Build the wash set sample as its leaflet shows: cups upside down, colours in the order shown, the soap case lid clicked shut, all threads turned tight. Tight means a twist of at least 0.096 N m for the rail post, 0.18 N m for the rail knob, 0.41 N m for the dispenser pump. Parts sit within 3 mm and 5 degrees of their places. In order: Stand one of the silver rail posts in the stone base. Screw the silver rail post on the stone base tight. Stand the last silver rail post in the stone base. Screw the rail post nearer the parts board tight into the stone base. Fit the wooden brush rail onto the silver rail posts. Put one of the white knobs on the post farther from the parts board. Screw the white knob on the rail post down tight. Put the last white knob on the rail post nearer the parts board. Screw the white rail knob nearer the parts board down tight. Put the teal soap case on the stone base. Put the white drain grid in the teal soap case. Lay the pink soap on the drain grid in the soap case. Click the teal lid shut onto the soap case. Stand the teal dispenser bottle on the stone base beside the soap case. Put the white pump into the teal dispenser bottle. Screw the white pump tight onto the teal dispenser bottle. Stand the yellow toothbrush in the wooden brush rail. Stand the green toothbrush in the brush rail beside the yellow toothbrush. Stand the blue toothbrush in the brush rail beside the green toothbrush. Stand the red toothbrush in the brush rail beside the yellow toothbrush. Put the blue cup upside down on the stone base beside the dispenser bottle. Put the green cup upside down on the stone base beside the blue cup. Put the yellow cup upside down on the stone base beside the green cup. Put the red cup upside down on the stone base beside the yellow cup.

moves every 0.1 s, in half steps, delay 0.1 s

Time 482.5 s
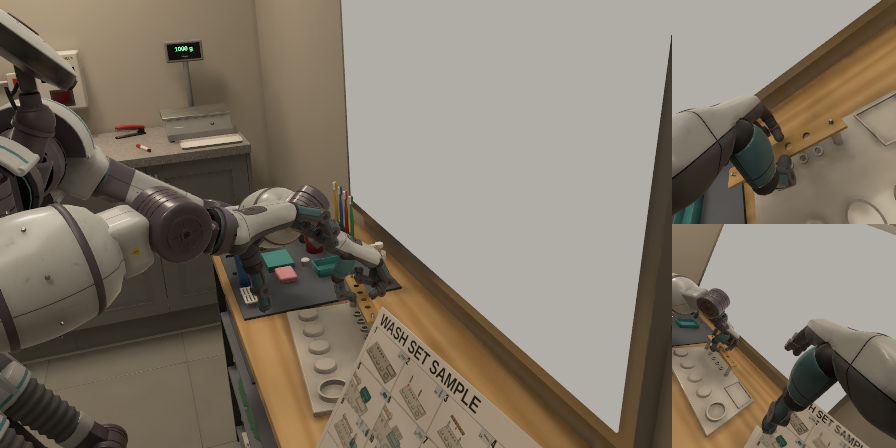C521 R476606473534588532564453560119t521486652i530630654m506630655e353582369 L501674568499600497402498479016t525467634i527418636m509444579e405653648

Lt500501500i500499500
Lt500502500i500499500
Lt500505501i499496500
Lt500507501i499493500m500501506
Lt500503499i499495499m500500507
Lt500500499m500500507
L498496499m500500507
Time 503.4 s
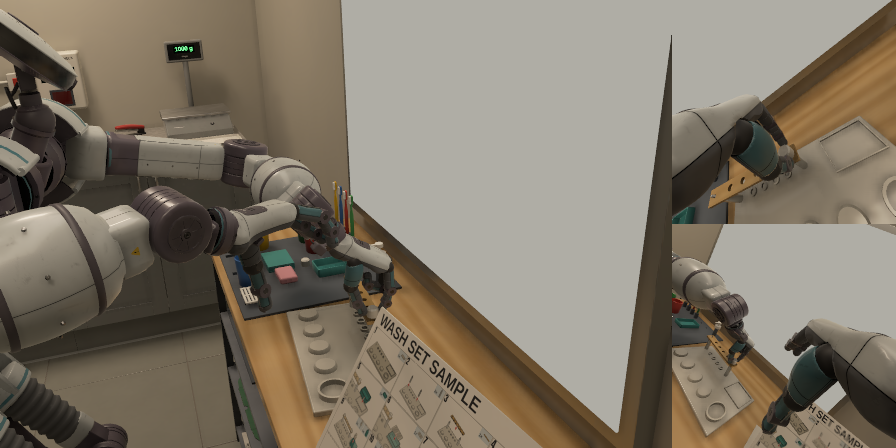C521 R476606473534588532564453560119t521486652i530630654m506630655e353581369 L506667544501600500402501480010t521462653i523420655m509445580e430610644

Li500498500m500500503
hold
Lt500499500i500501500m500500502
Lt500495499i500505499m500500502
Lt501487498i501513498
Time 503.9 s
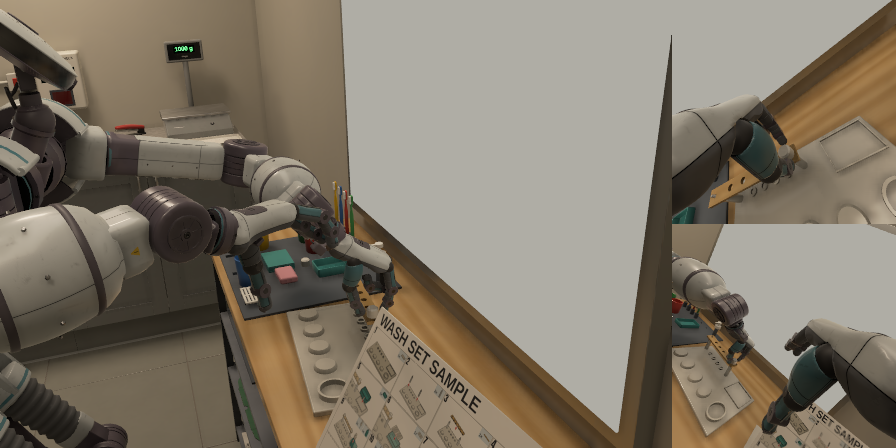C521 R476606473534588532564453560119t521486652i530630654m506630655e353581369 L506666544500600500402500480015t521466653i524417655m509445585e430610644

Lt502482496i502517496
Lt498483496i502517496m500500501
Li503517496
Lt497483496i504517495
Lt498482496i505518495m500500501
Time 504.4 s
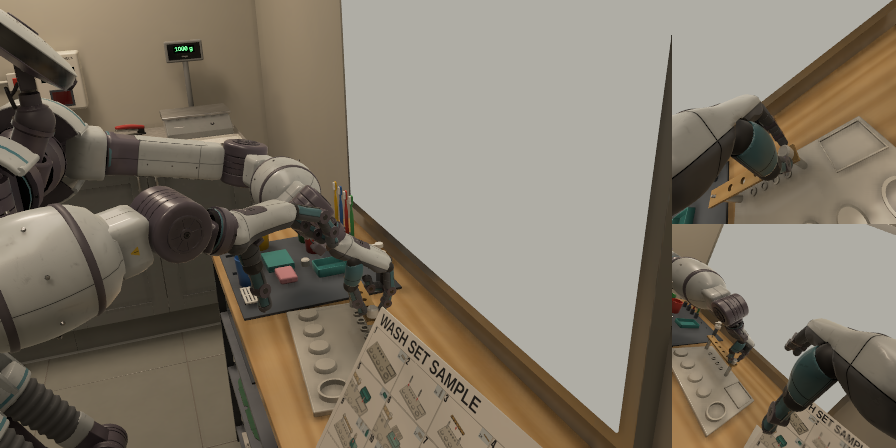C521 R476606473534588532564453560119t521486652i530630654m506630655e353581369 L506666544501600500402501480008t519461653i524421655m509445586e430610644

Lt499481496i505518495
Lt500480496i504518495
Lt501480497i503518495
Lt502480497i501519495
Lt504481497
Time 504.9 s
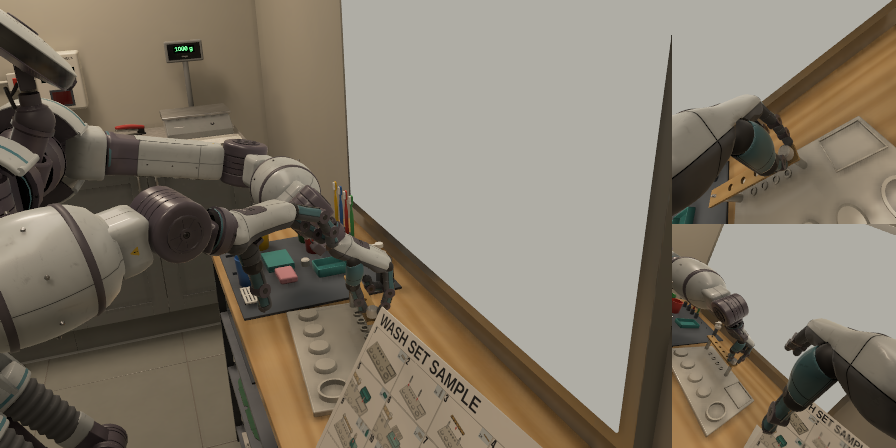C521 R475606473534588532564453560119t521486652i530630654m506630655e353581369 L505666544500600500402500480001t509457653i535426655m509445587e430610644

Lt497498500i502502500
Lt496501500i503498500
Lt496502500i504497500
Lt500504500i501495500
Lt507508500i494492500
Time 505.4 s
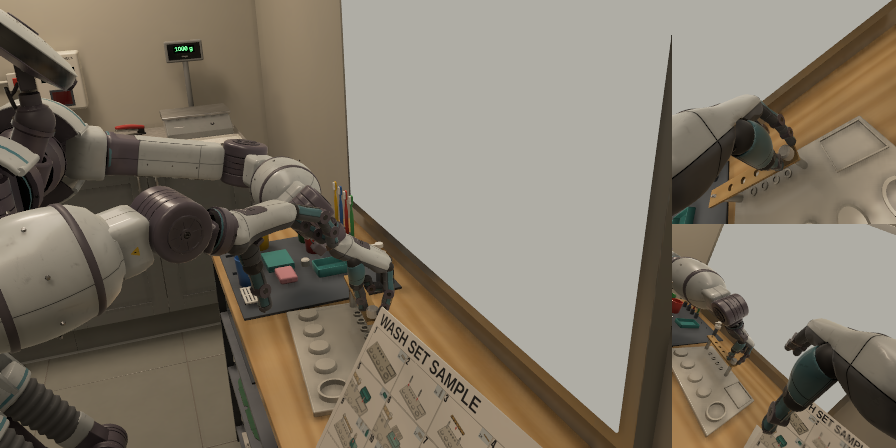C521 R476606473534588532564453560119t521486652i530630654m506630655e353581369 L506667544500600500402500480000t502456653i541427655m509445587e430610644

Lt514509500i487491500
Lt515508500i485493500
Lt511502499i490499499
Lt506492498i496509498
Lt503484497i500516497
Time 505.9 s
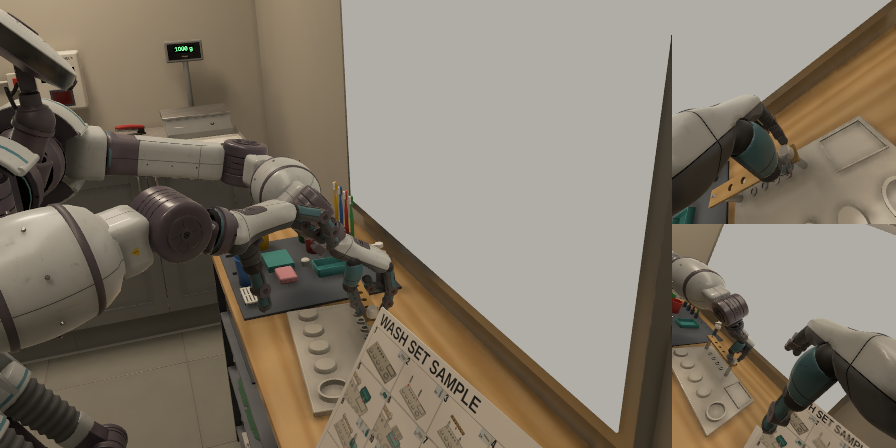C521 R476606473534588532564453560119t521486652i530630654m506630655e353581369 L506666544500600500402500480012t520464653i524418655m509445587e430610644

Lt503483496i502517496
Lt499484496i503517496
Lt498483496i504517495
Li504517495
Lt498482496i504518495
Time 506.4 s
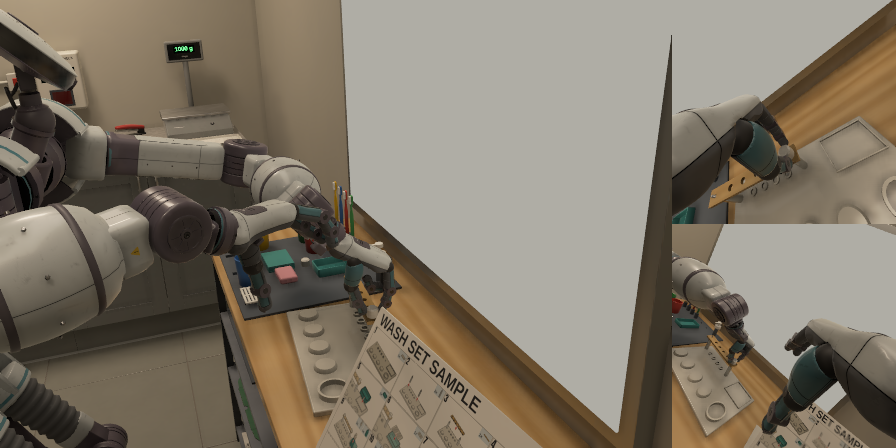C521 R476606473534588532564453560119t521486652i530630654m506630655e353581369 L506666544501600500402501480007t518461653i526421655m509445587e430610644

Lt499481496i504518495
Lt500480496i504519495
Lt501480497i502519495
Lt503480497i500518495
Lt505481497i498517494
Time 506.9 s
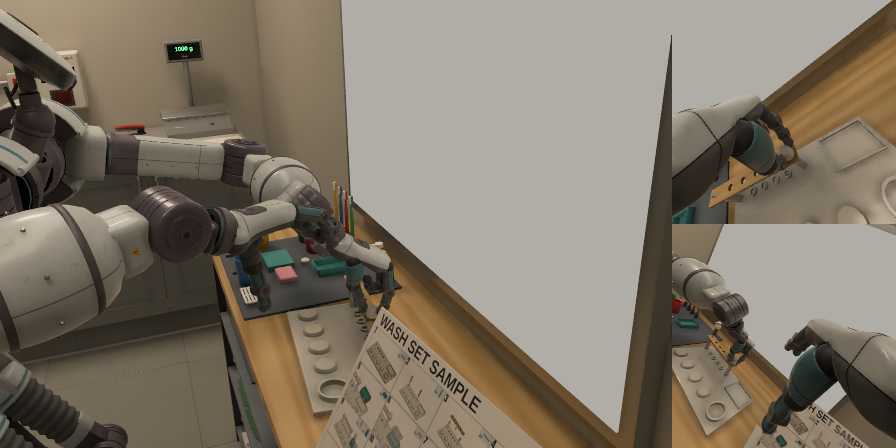C521 R475606473534588532564453560119t521486652i530630654m506630655e353581369 L505666544500600500402500480000t508456653i535426655m509445587e430610644

Lt496499500i504501500
Lt495502500i505498500
Lt498504500i503496500
Lt504506500i497493500
L500500500t512509500i490491500
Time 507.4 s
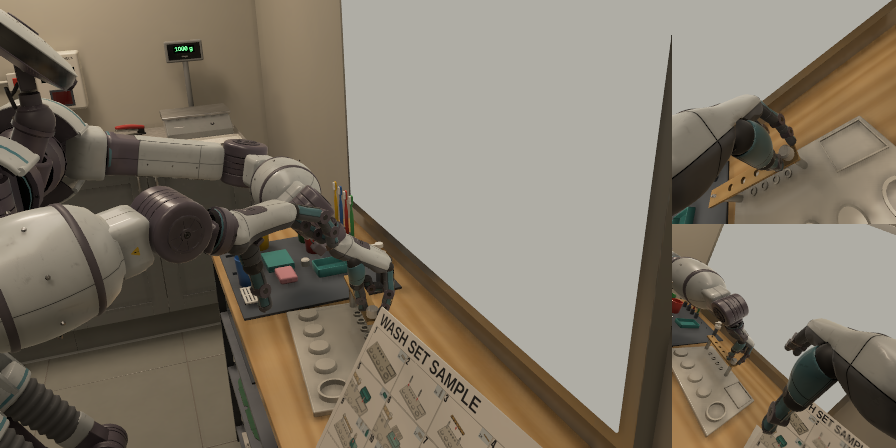C521 R476606473534588532564453560119t521486652i530630654m506630655e353581369 L506667545500600500402500480001t503457653i541426655m509445587e430610644

Lt516509500i485492500
Lt513505499i488496499
Lt507496499i493505499
Lt504487497i499513497
Lt503482496i501517496
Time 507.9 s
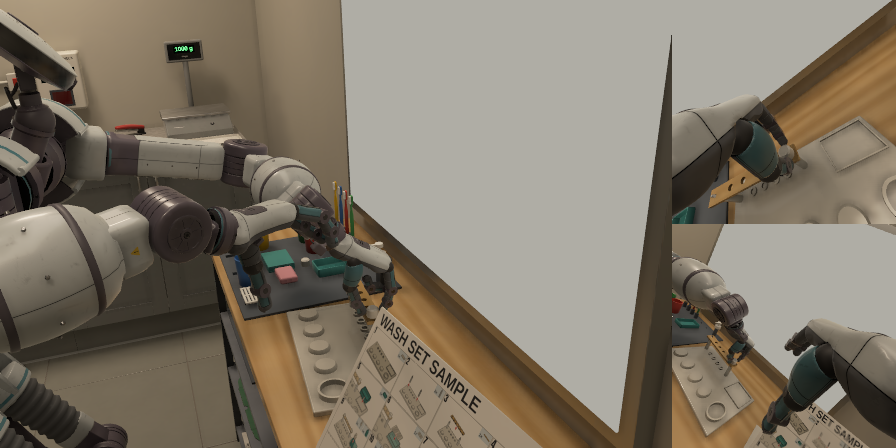C521 R476606473534588532564453560119t521486652i530630654m506630655e353581369 L506666544500600500402500480010t521463653i524420655m509445587e430610644

Lt499484496i503517496
Lt498484496
Lt498483496i504517495
Lt498482496i504518495
Lt499481496i504518495
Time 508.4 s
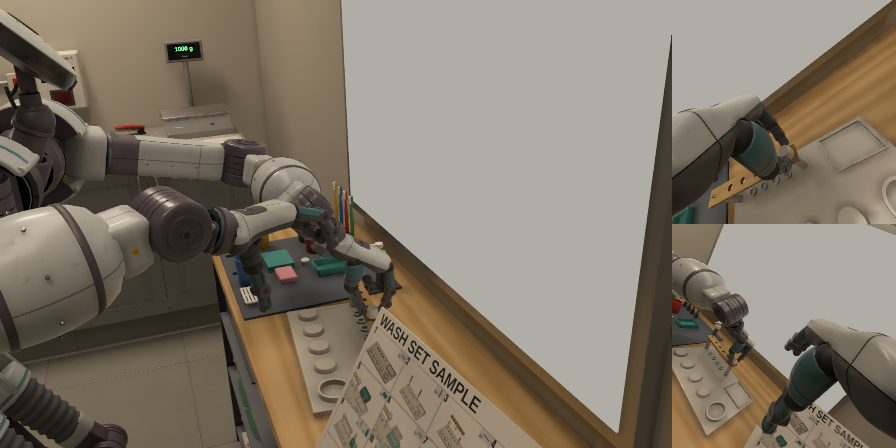C521 R476606473534588532564453560119t521486652i530630654m506630655e353581369 L506666544501600500402501480007t517461653i526422655m509445587e430610644

Lt500480496i504518495
Lt501480497i502519495
Lt503480497i501519495
Lt505481497
Lt497498500i503501500
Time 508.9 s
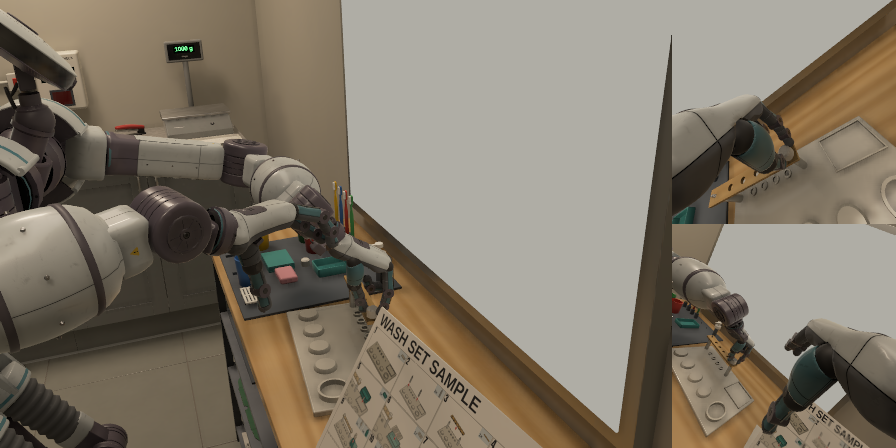C521 R475606473534588532564453560119t521486652i530630654m506630655e353581369 L505666544501600500402500480000t507455653i536428655m509445587e430610644

Lt495501500i504498500
Lt496502500i504497500
Lt501505500i500495500
Lt509508500i493492500
Lt515509500i486491500
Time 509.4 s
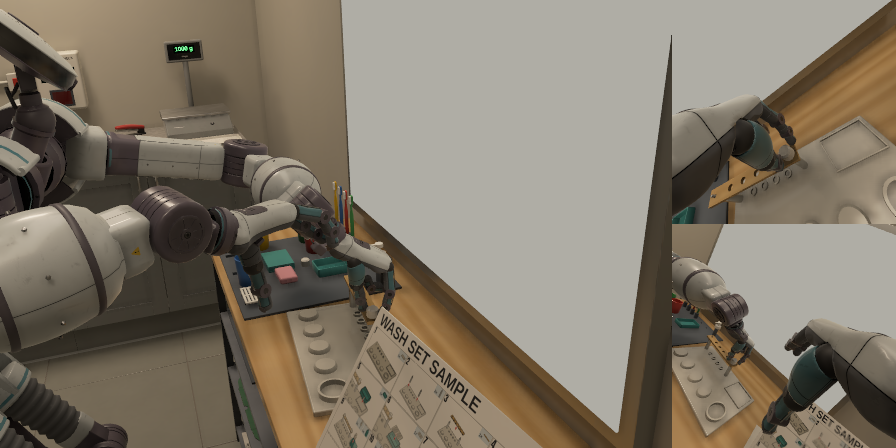C521 R476606473534588532564453560119t521486652i530630654m506630655e353581369 L506667545500600500402500480003t504458653i540424655m509445587e430610644

Lt515507500i486493500
Lt510500499i491501499
Lt505490498i497511498
Lt503483496i500517496
Lt499483496i502518496
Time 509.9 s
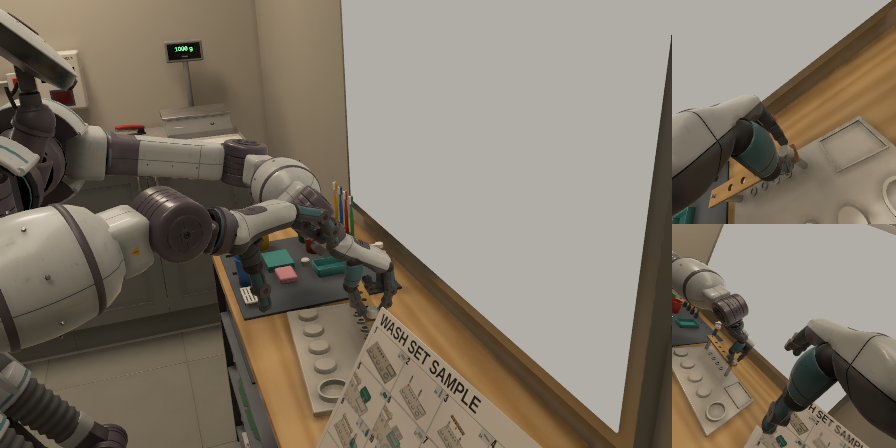C521 R476606473534588532564453560119t521486652i530630654m506630655e353581369 L506666544500600500402500480009t521462653i524420655m509445587e430610644

hold
Lt498483496i504517495
Lt498482495i504517494
Lt498481495i505518494
Lt498480496i504518495
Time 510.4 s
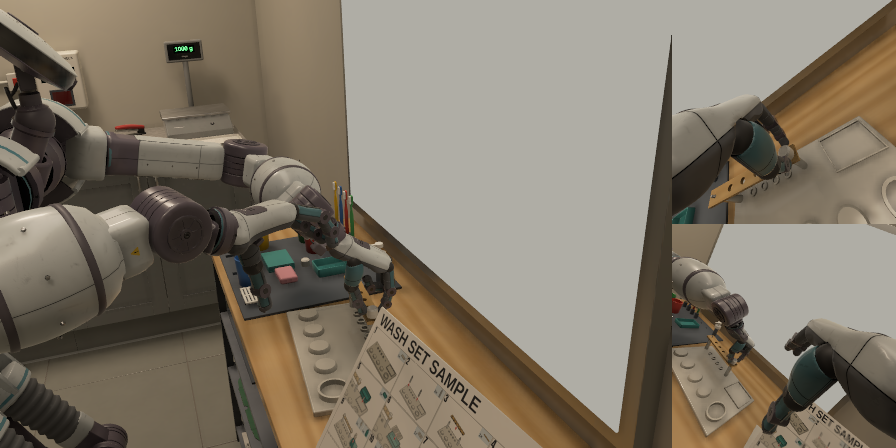C521 R476606473534588532564453560119t521486652i530630654m506630655e353581369 L506666544501600500402501480007t516461653i527422655m509445587e430610644

Lt500480496i503518495
Lt502480497i502518495
Lt504480497i500518495
Lt497496500i503503500
Lt496500500i503499500
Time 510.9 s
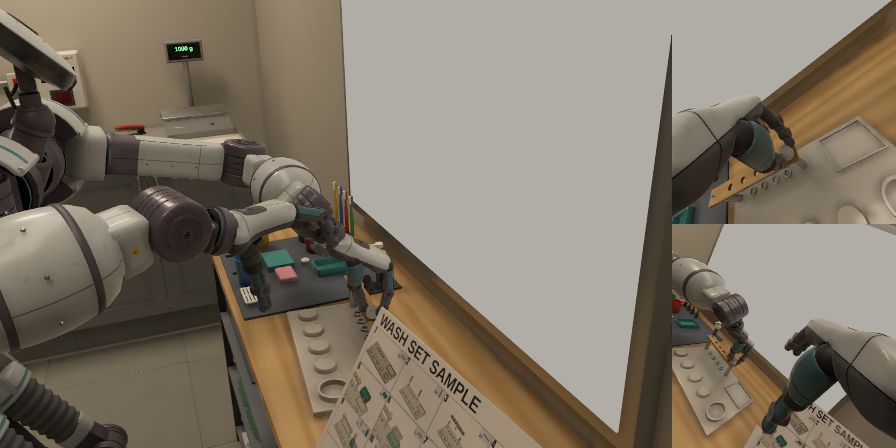C521 R475606473534588532564453560119t521486652i530630654m506630655e353581369 L505666544500600500402500480000t506454653i537428655m509445587e430610644

Lt496502500i504498500
Lt499503500i502496500
L500502500t505507500i495493500
Lt512509500i488491500
Lt516508500i485492500
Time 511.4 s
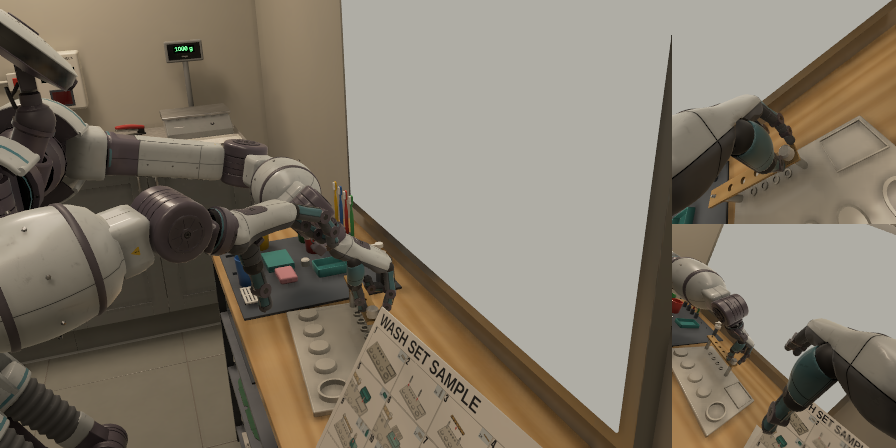C521 R476606473534588532564453560119t521486652i530630654m506630655e353581369 L506667545500600500402500480005t506459653i537422655m509445587e430610644

Lt512503499i489498499
Lt507494498i495507498
Lt504486497i500515497
Lt503483496i502517496
Lt499484496i503517496
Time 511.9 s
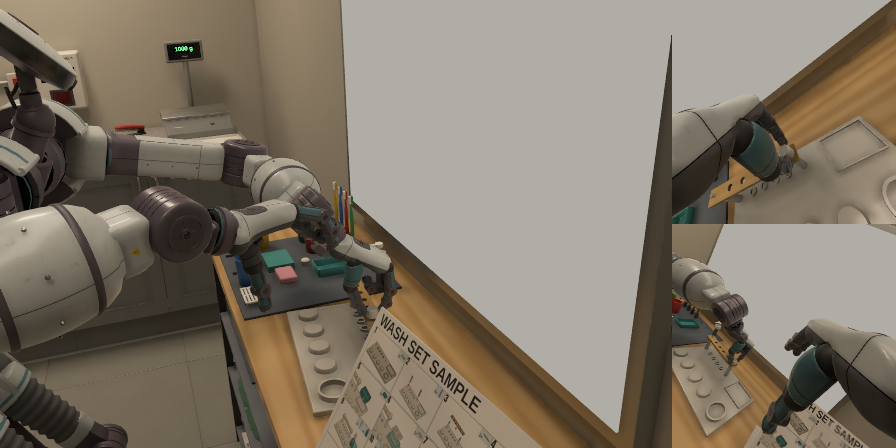C521 R476606473534588532564453560119t521486652i530630654m506630655e353581369 L506667544500600500402500480008t521462653i524421654m509445587e430610644

Lt498484496
Lt498483496i504517495
Lt498482496i504518495
Lt498481496i504518495
Lt499480497i503519495
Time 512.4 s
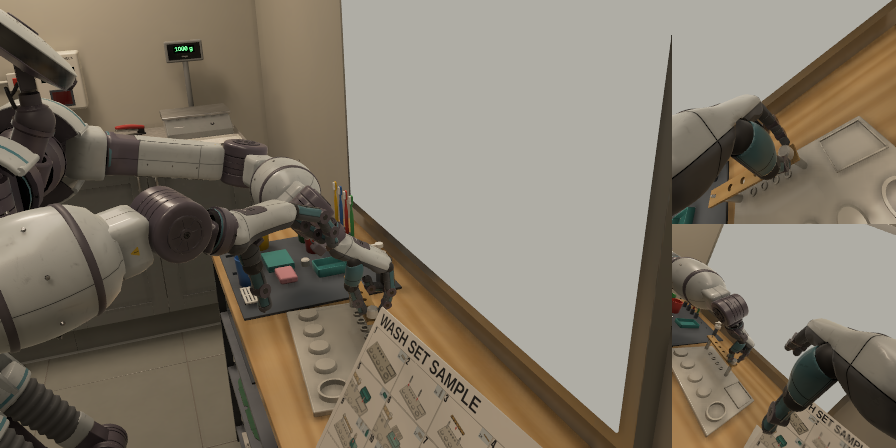C521 R476606473534588532564453560119t521486652i530630654m506630655e353581369 L505666544501600500402501480006t515460653i529422655m509445587e430610644

Lt501480497i502519495
Lt504480497
Li498517495
Lt498499500i504501500
Lt495501500i505499500
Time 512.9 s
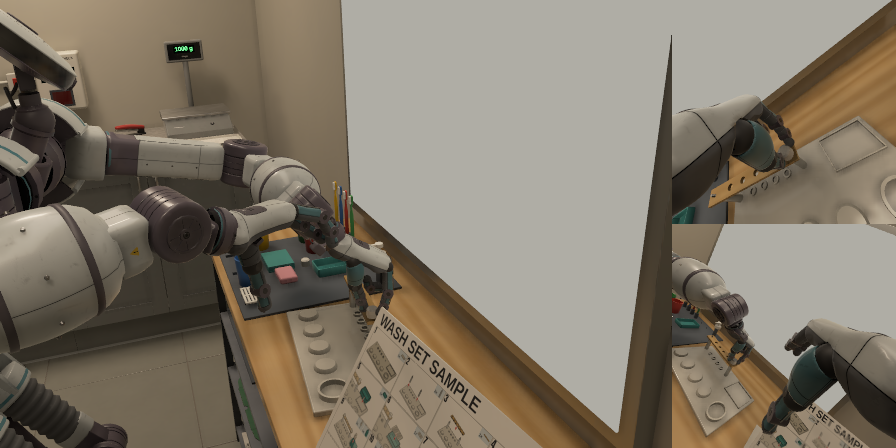C521 R475606473534588532564453560119t521486652i530630654m506630655e353581369 L505666544501600500402500480000t506454653i537428655m509445587e430610644

Lt497503500i504497500
Lt502506500i498494500
Lt510509500i491491500
Lt515509500i485491500
Lt514505499i487495499
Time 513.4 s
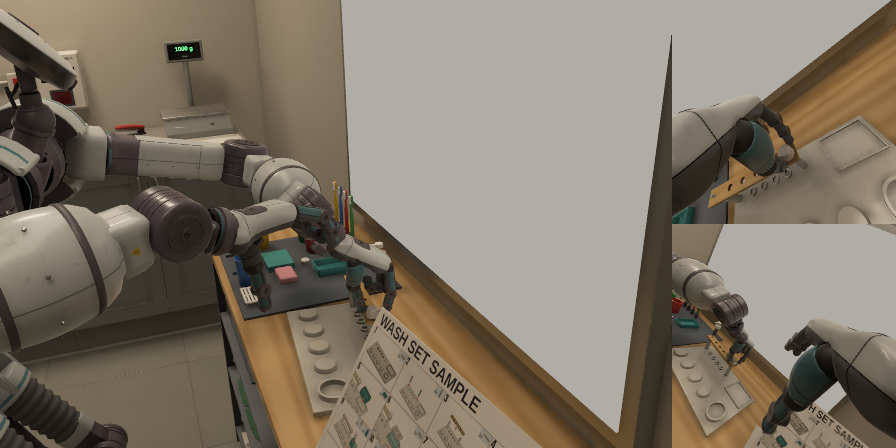C521 R476606473534588532564453560119t521486652i530630654m506630655e353581369 L506667544500600500402500480009t510462653i534420655m509445587e430610644

Lt509498499i492503499
Lt505489498i498512498
Lt503483496i501517496
Lt499483496i503518496
Lt498484496i503517495
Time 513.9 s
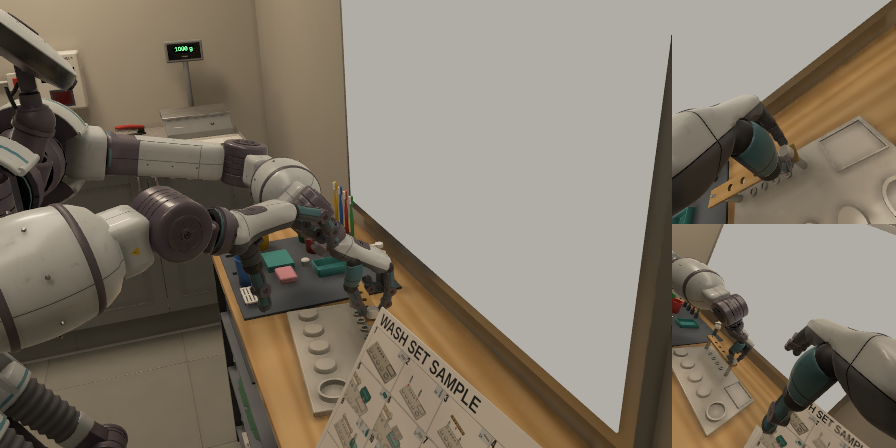C521 R476606473534588532564453560119t521486652i530630654m506630655e353581369 L506667544500600500402500480008t521461653i523421655m509445587e430610644

Lt498483496i504517495
Lt498482496i504518495
Lt499481496i505518495
Lt499480496i504518495
Lt501480496i503519494
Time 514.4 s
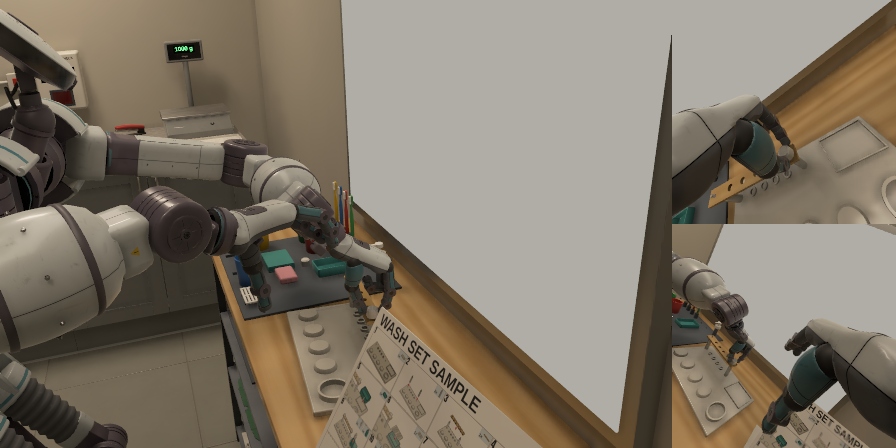C521 R476606473534588532564453560119t521486652i530630654m506630655e353581369 L505667544501600500402500480005t513459653i530423655m509445587e430610644

Lt503480497i501519495
Lt505481497
Lt497498500i502502500
Lt496501500i503498500
Lt496502500i504497500
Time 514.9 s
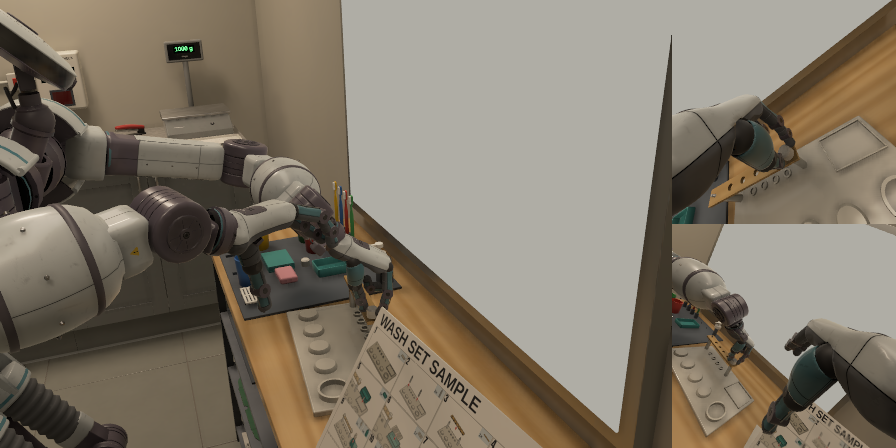C521 R475606473534588532564453560119t521486652i530630654m506630655e353581369 L505666544500600500402500480000t505455653i538428655m509445587e430610644

Lt500504500i501495500
Lt507508500i494492500
Lt514510500i487491500
Lt515508500i485493500
Lt511501499i490500499
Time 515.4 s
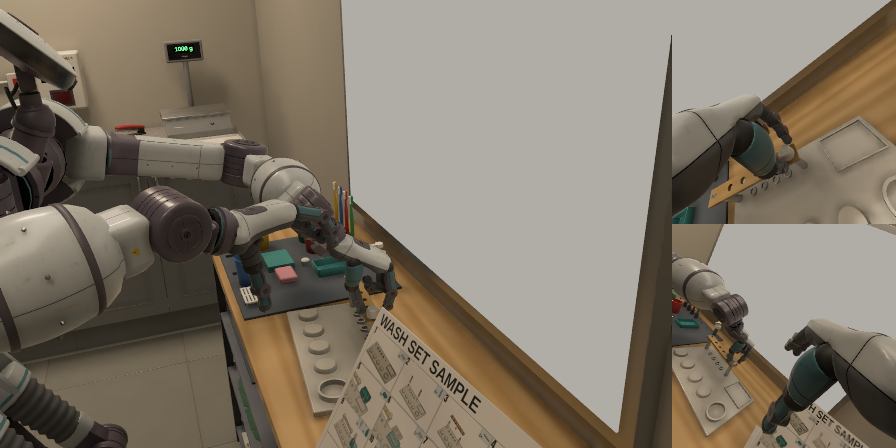C521 R476606473534588532564453560119t521486652i530630654m506630655e353581369 L505667544500600500402500480012t513463653i531418655m509445587e430610644

Lt506492498i496509498
Lt503484497i500516497
Lt503483496i502517496
Lt499484496i503517495
Lt498484496i504517495
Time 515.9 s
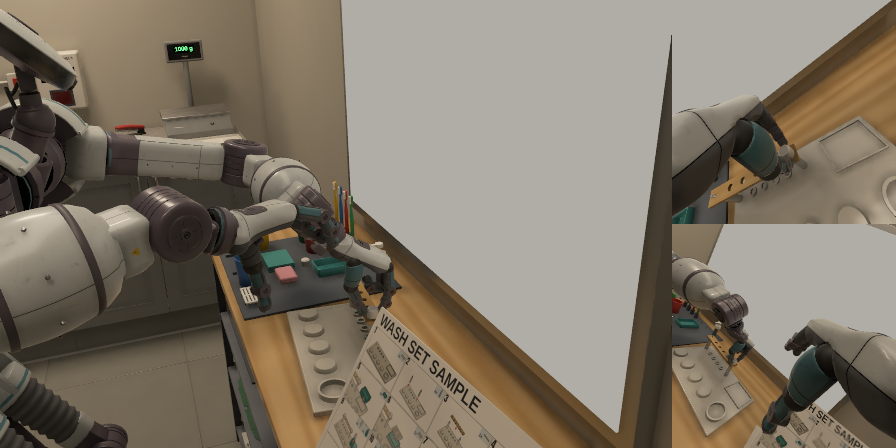C521 R476606473534588532564453560119t521486652i530630654m506630655e353581369 L506667544500600500402500480008t521461653i524421655m509445587e430610644

Lt497483496i504517495
Lt498482496i505518495
Lt499481496i505518495
Lt500480497i504519495
Lt502480497i501519495
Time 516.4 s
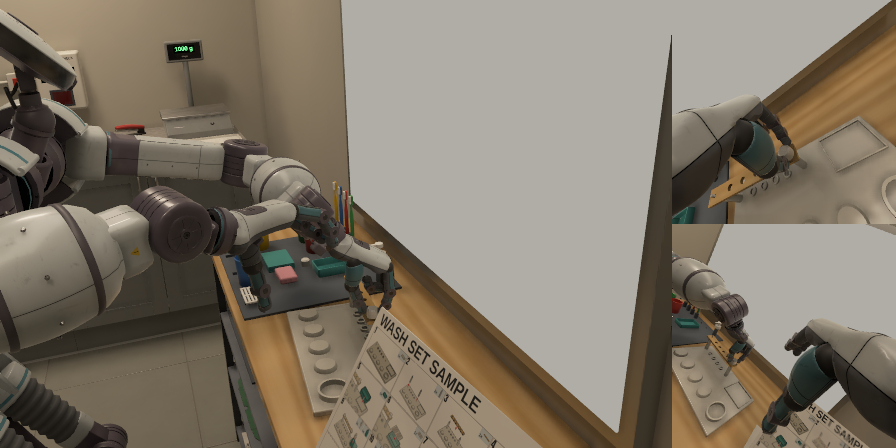C521 R476606473534588532564453560119t521486652i530630654m506630655e353581369 L505667544500600500402500480004t512459653i532424655m509445587e430610644

Lt504480497i499518495
hold
Lt496499500i503500500
Lt496502500i505498500
Lt498504500i503496500
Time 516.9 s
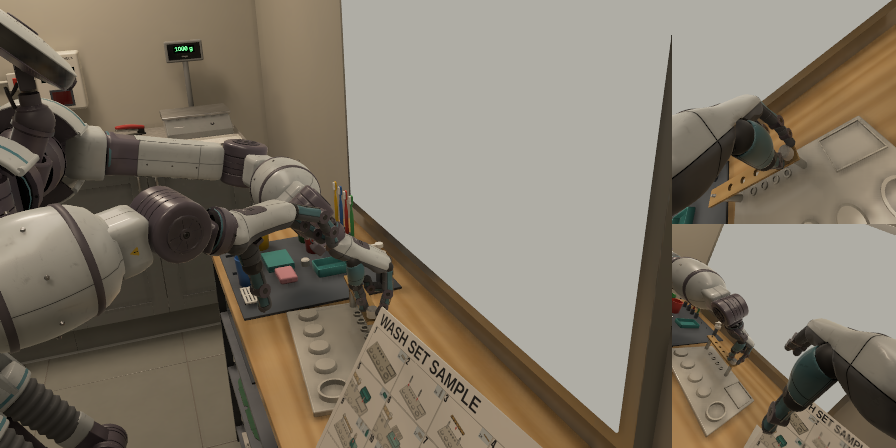C521 R475606473534588532564453560119t521486652i530630654m506630655e353581369 L505666544500600500402500480000t504454653i538428655m509445587e430610644

Lt504507500i497493500
Lt511509500i489491500
Lt515509500i485492500
Lt513504500i488497500
Lt508496499i494505499
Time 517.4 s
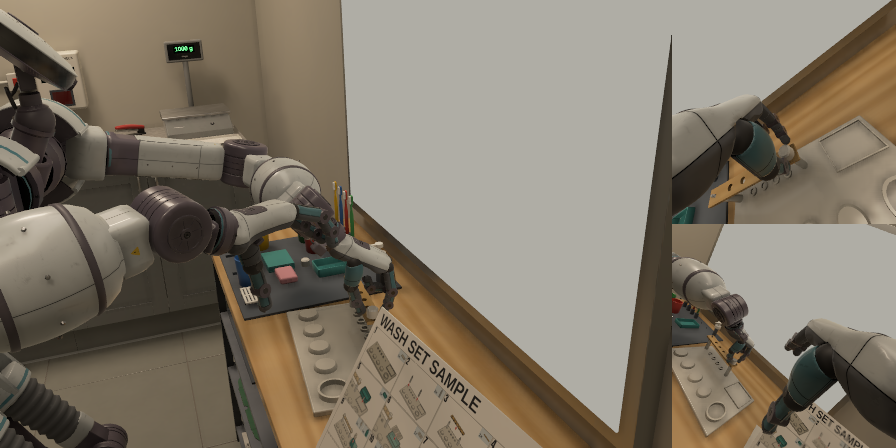C521 R476606473534588532564453560119t521486652i530630654m506630655e353581369 L505667544500600500402500480013t516464653i528417655m509445587e430610644

Lt504487497i499514497
Lt503482496i501517496
Lt499484496i503517496
Lt498484496i503517495
Lt498483496i504517495
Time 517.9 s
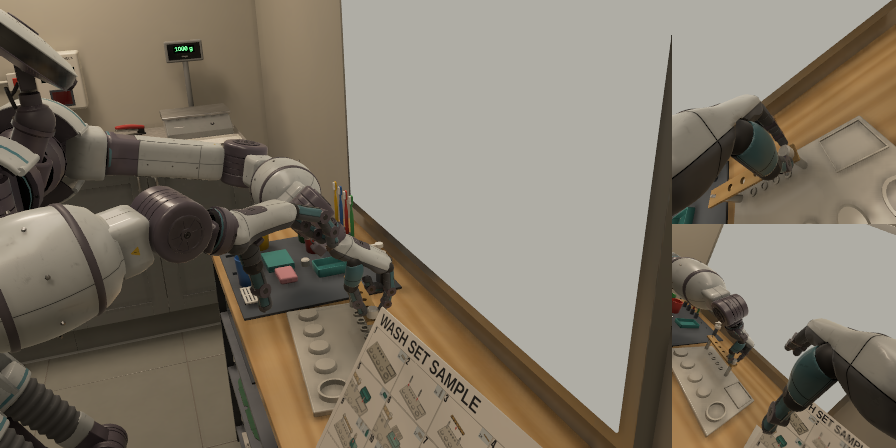C521 R476606473534588532564453560119t521486652i530630654m506630655e353581369 L506667544500600500402500480008t520461653i524421655m509445587e430610644

Lt498482496i504518495
Lt499481496i505518495
Lt500480496i504519495
Lt501480496i502519494
Lt503480497i501519495
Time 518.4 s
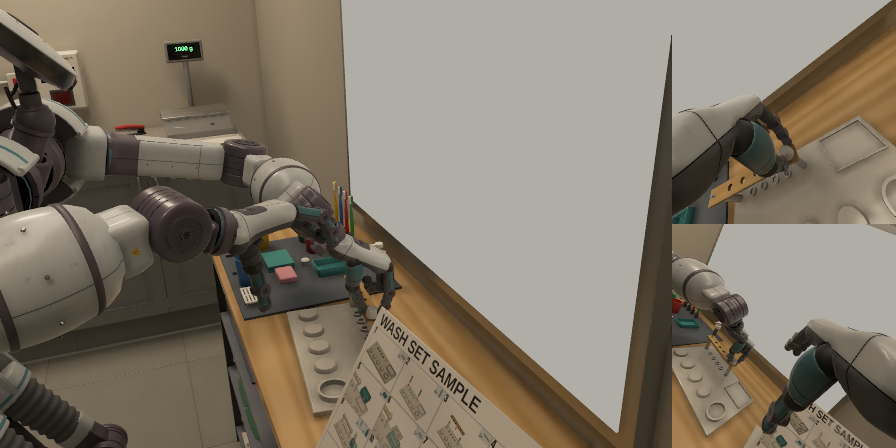C521 R476606473534588532564453560119t521486652i530630654m506630655e353581369 L505667544500600500402500480003t511458653i533424655m509445587e430610644

Lt505481497
Lt497498500i503502500
Lt496501500i504498500
Lt496502500i503497500
Lt500505500i499494500
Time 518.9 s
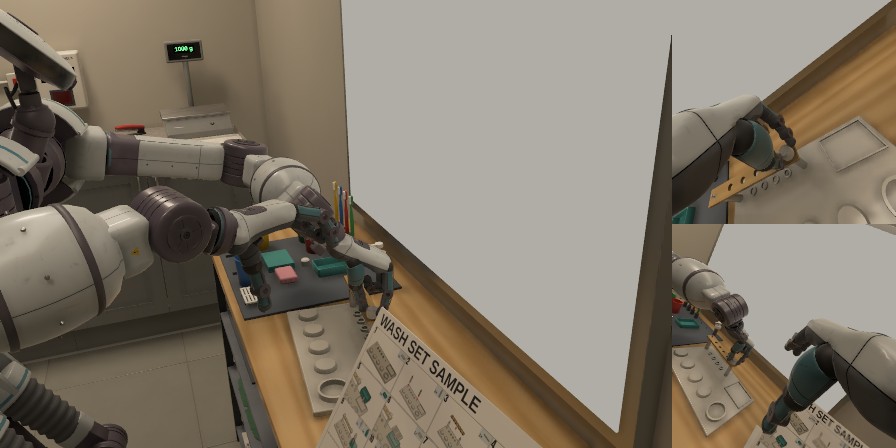C521 R476606473534588532564453560119t521486652i530630654m506630655e353581369 L505667544500600500402500480000t504455653i540428655m509445587e430610644

Lt508508500i492491500
Lt515509500i487491500
Lt515507500i486494500
Lt510500499i491501499
Lt506490498i497510498
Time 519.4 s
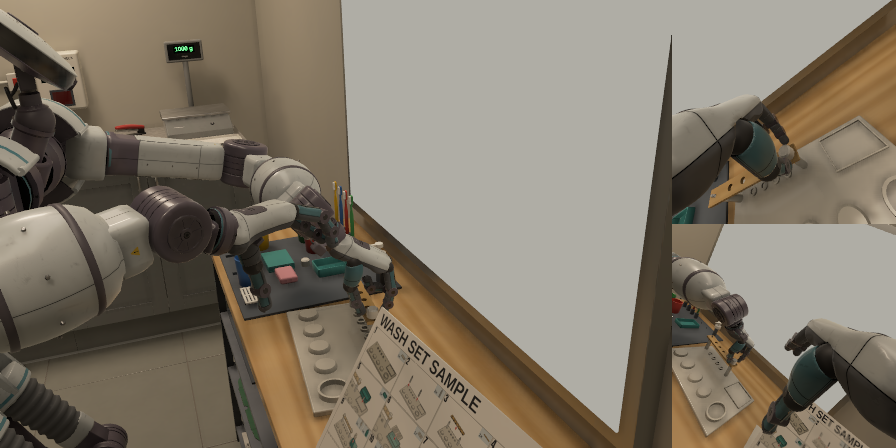C521 R476606473534588532564453560119t521486652i530630654m506630655e353581369 L505667544500600500402500480014t518465653i526417655m509445587e430610644

Lt503483496i501517496
Lt499483496i502518496
hold
Lt498484496i503517495
Lt498483496i505518495
Lt498481496i506518495
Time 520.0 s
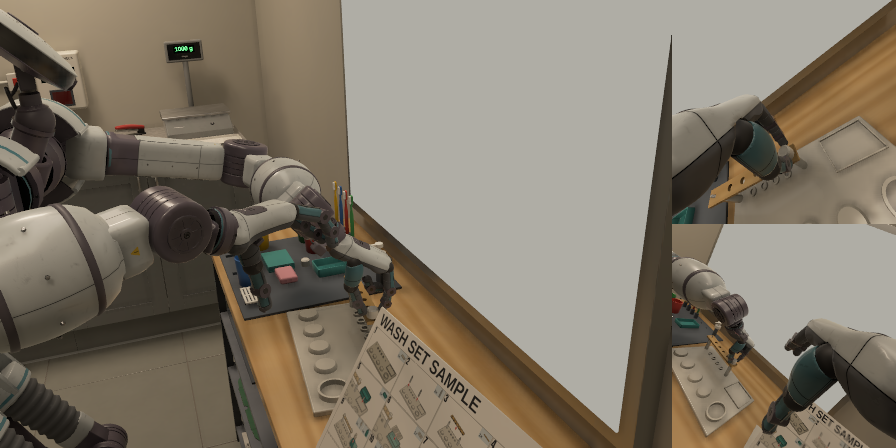C521 R476606473534588532564453560119t521486652i530630654m506630655e353581369 L506667544501600500402501480008t519461653i524421655m509445587e430610644

Lt499480496i505518495
Lt500480496i502519494
Lt502480497i500519495
Lt504481497i499518495
Lt497497500i504503500
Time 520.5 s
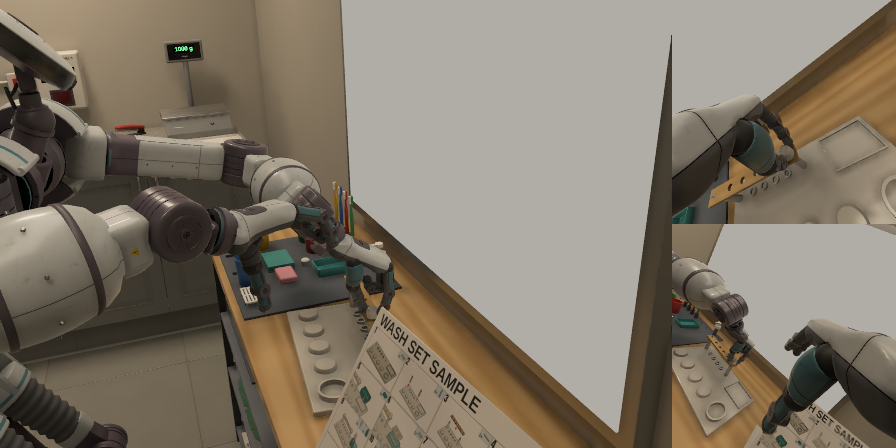C521 R476606473534588532564453560119t521486652i530630654m506630655e353581369 L505666544501600500402500480001t509457653i534426655m509445587e430610644

Lt496499500i504500500
Lt496501500i505498500
Lt499503500i502496500
L500502500t505507500i495493500
Lt513510500i488491500
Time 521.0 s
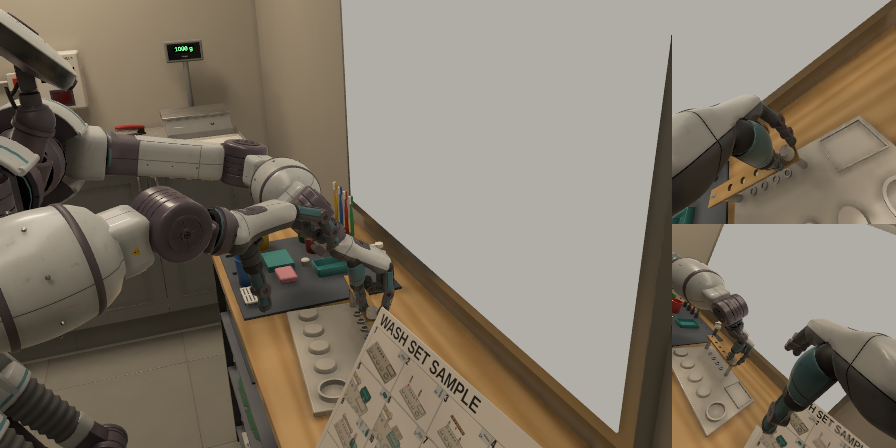C521 R476606473534588532564453560119t521486652i530630654m506630655e353581369 L506667545500600500402500480000t503456653i541426655m509445587e430610644

Lt516509500i485492500
Lt512503499i489498499
Lt507494498i495507498
Lt504485497i500515497
Lt503482496i502517496
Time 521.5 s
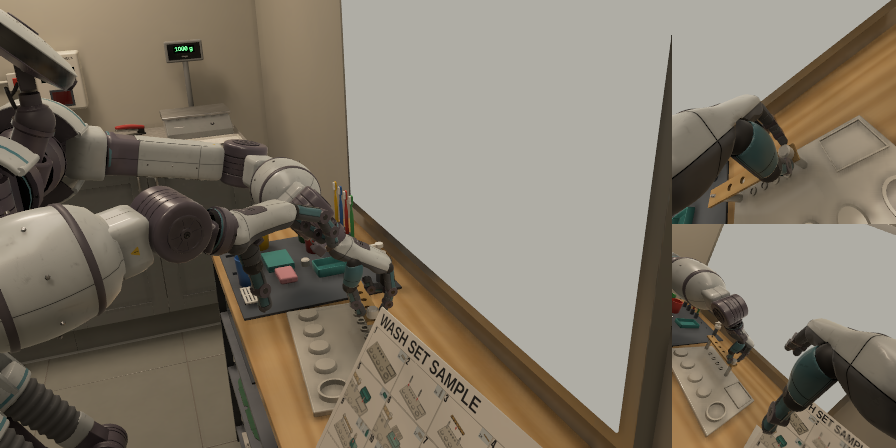C521 R476606473534588532564453560119t521486652i530630654m506630655e353581369 L505667544500600500402500480011t521463653i524419655m509445587e430611644

Lt498484496i502517496
Lt498484496i503517495
Lt497483496i504518495
Lt498482496i505518495
Lt499481496i505518495
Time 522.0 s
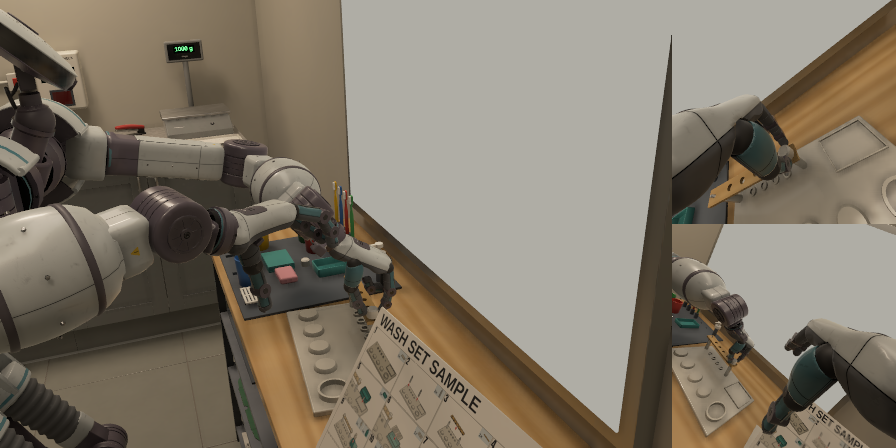C521 R476606473534588532564453560119t521486652i530630654m506630655e353581369 L506667544501600500402501480007t517461653i526421655m509445587e430611644

Lt500480496i503519494
Lt502480497i502519495
Lt503480497i500518495
Li498518495
Lt497499500i503501500
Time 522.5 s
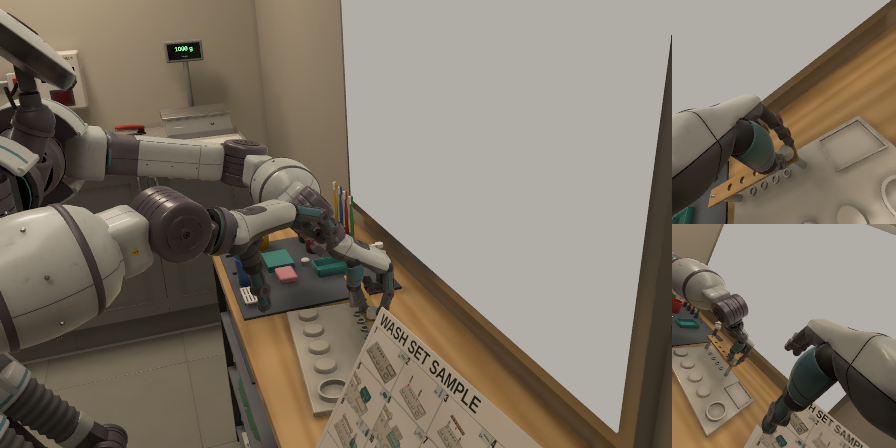C521 R475606473534588532564453560119t521486652i530630654m506630655e353581369 L505667544500600500402500480000t508455653i536427655m509445587e430610644

Lt495502500i504498500
Lt497503500i503496500
Lt502506500i498493500
Lt510509500i491491500
Lt515509500i485492500
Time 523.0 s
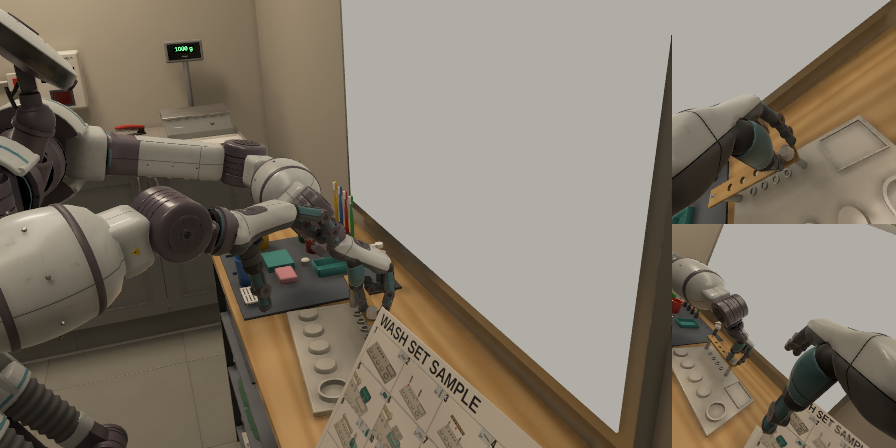C521 R476606473534588532564453560119t521486652i530630654m506630655e353581369 L506667545500600500402500480002t503457653i540425655m509445587e430611644

Lt514505500i487496500
Lt509498499i492503499
Lt505488497i498512497
Lt503483496i501517496
Lt499483496i503518496
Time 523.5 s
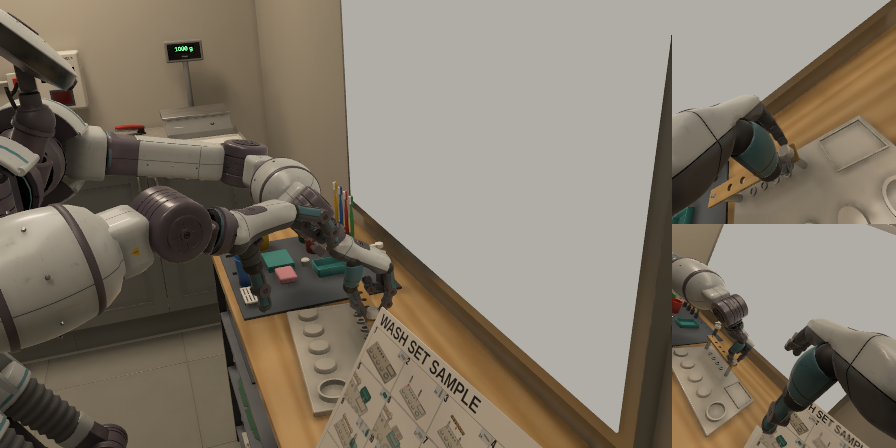C521 R476606473534588532564453560119t521486652i530630654m506630655e353581369 L505667544500600500402500480009t521462653i524420655m509445587e430611644

Lt498484496
Lt498483496i504517495
Lt498482496i504518495
Lt499481496i505518494
Lt499480496i504519494
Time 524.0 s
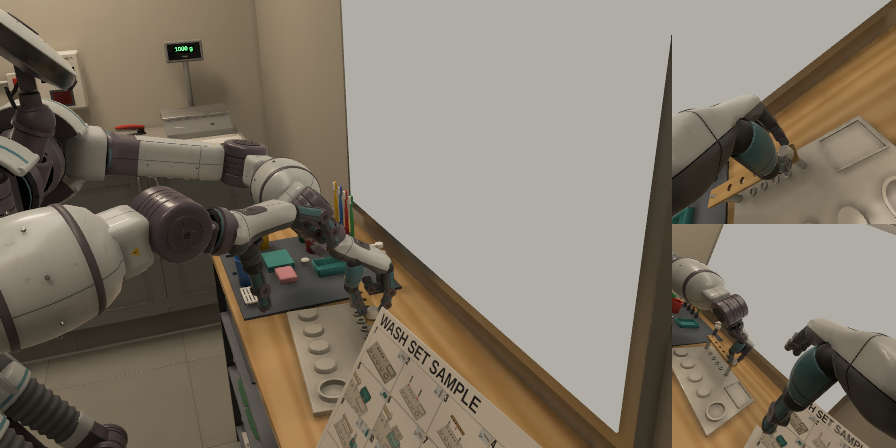C521 R476606473534588532564453560119t521486652i530630654m506630655e353581369 L506667544501600500402501480007t516461653i527422655m509445587e430611644

Lt501480496i503519494
Lt503480497i501519495
Li499518495
Lt497498500i502502500
Lt496501500i504499500
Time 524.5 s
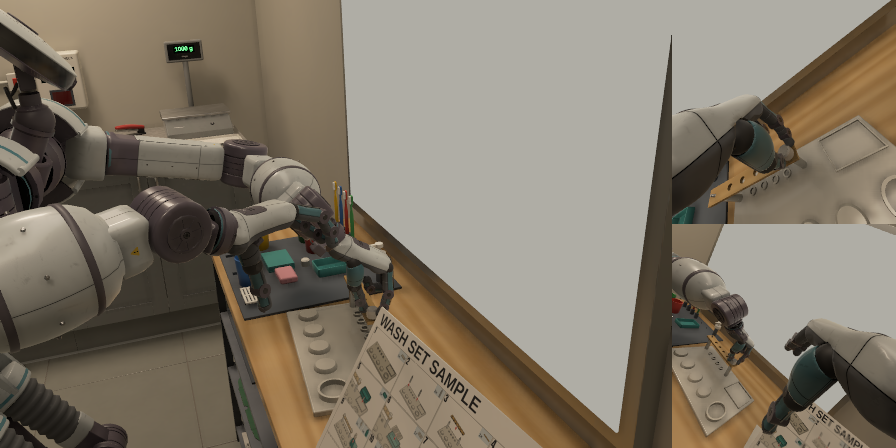C521 R475606473534588532564453560119t521486652i530630654m506630655e353581369 L505667544500600500402500480000t507454653i537428655m509445587e430610644

Lt496502500i504497500
Lt500504500i501495500
Lt507508500i494492500
Lt514509500i487491500
Lt515508500i485493500
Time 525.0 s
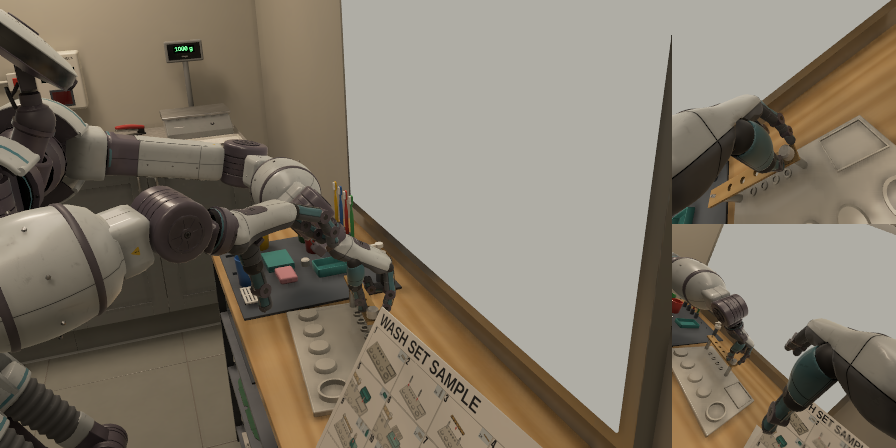C521 R476606473534588532564453560119t521486652i530630654m506630655e353581369 L506667545500600500402500480004t505459653i539423655m509445587e430611644

Lt511502499i490500499
Lt506492498i496509498
Lt503484497i500516497
Lt502483496i501517496
Lt499484496i503517496
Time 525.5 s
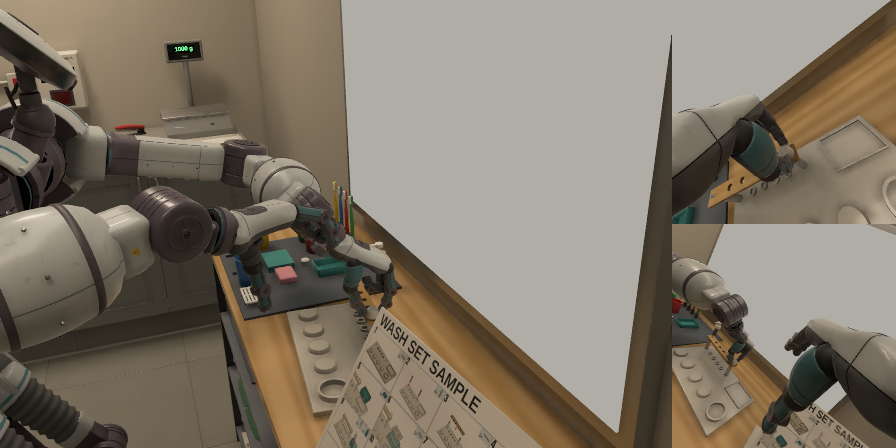C521 R476606473534588532564453560119t521486652i530630654m506630655e353581369 L506667544500600500402500480008t521462653i524420655m509445587e430611644

Lt498484496i504517495
Lt498483496i505517495
Lt498482496i505518495
Lt499481496i504518495
Lt500480496i503519494
